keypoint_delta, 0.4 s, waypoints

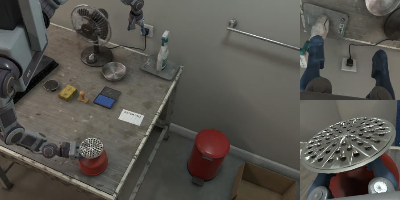R -186 1199 732, 100 0 5, 5 0 -100, 31. L -1 957 1335, 5 99 11, -90 0 43, 72. Base. Camera 1322, 6 75 66, 100 -7 0

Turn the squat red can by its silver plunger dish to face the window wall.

R519469508455498588490499616 L500500500 B500500500
